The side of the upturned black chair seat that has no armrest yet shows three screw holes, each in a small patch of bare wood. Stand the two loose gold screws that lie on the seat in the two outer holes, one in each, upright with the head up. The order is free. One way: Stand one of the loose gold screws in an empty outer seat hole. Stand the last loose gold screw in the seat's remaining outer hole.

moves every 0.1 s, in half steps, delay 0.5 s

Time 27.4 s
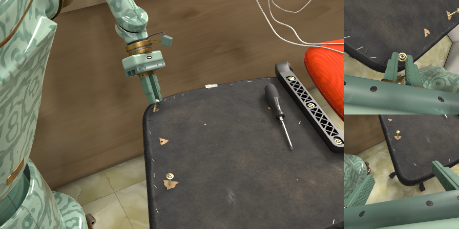C543 R489660336518557580597476495110e416629256 L489683456529574439438466429014e437585514

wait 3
L500500504
L499498508
L501500510
L501502506
L504502504
L504502504
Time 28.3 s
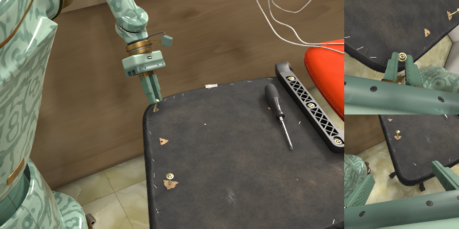C543 R489660336518557580597476495110e416630256 L489683456529575440438466429014e437584514

L504502504504500496500
L504502502506500495500
L502504502513498489500
L498504498517500485500
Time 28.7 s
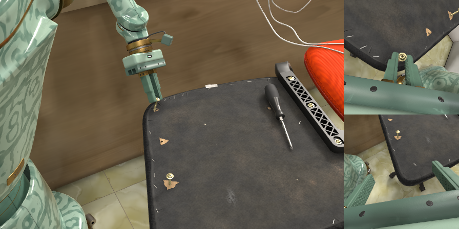C543 R489660336518557580597476495110e416630256 L489683458529574440438466429014e436584514

L496504496521500484500
L496504496521500484500
L494504495519500484500
L500500502496500504500
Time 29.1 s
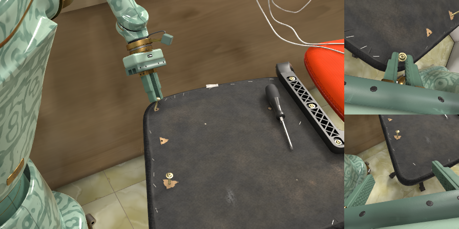C543 R489660336518557580597476495110e416630256 L489683458530575441438468428014e436584514

hold
hold
hold
hold
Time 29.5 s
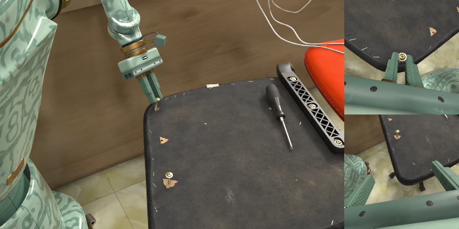C543 R489660336518557580597476495110e416630257 L489683458539578452435486425014e439580514

hold
L500494498
L498490498500500502500
L498486498495502510500
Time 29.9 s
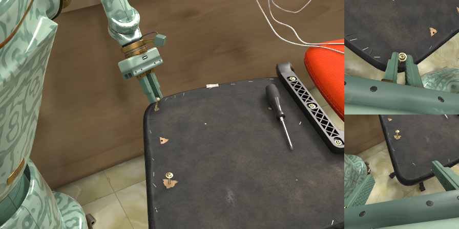C543 R489660336518557580597476495110e416630256 L489683458538578450436484425014e438581514

L500486498491502515500
L500492498488502519500
L500496496488502517500
L498498496491502513500
L498500496495502508500
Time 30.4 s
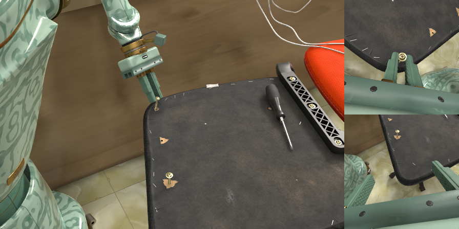C543 R489660336518557580597476495110e416630256 L489682458538578450436483425014e439580514

hold
hold
L498498500
hold
